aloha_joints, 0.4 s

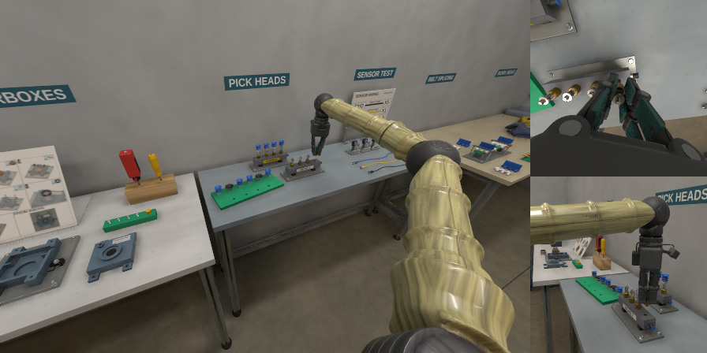R joints 104 65 81 64 -86 -96 -149, 793 -726 979, 1 1 -100, -54 -84 -1, 14. Torso joints 555. Camera 128 -45 1423, 73 -41 -55, -50 -87 0
[1.819, 1.137, 1.410, 1.118, -1.501, -1.670, -2.593, 0.13, 0.555]

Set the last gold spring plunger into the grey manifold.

[1.821, 1.137, 1.410, 1.121, -1.503, -1.670, -2.591, 0.00, 0.555]
